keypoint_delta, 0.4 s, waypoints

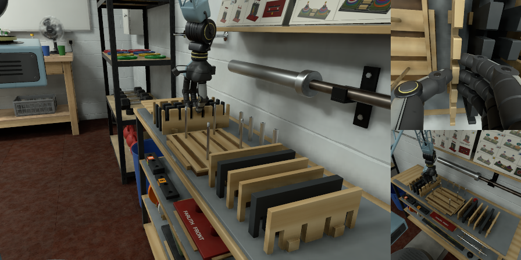R 9 276 1074, -3 100 9, -36 -10 93, 6, tips 0 -16 175, 30 13 178, 0 13 178, -30 13 178. Camera 389, 0 33 94, 100 -1 0

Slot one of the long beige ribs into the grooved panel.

R499437501500500503504502492t500529485i500486493m500485494r500485494
